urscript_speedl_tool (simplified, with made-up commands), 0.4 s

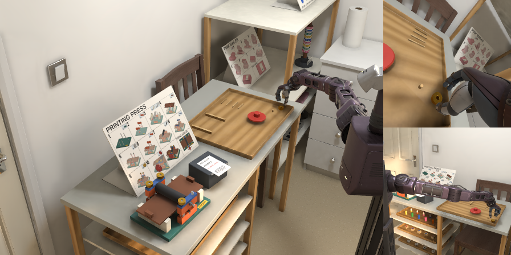R 461 1097 1915, 0 100 0, -46 0 89, 36, tips 12 15 105, 20 63 106, 6 64 105, -8 34 55, -18 33 50. Base. Camera 1153, 0 55 84, 100 0 0

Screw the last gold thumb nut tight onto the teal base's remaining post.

speedl(in_tool([0.001, -0.001, -0.001, 0.00, 0.00, 0.00]), a=5)
rq_move(142)
set_thumb([0.000, 0.000, 0.000])
set_index([0.000, 0.000, 0.000])
set_middle([0.000, 0.000, 0.000])
set_ring([0.000, 0.000, 0.000])
set_little([0.000, 0.000, 0.000])
set_base([0.000, 0.000, 0.000])
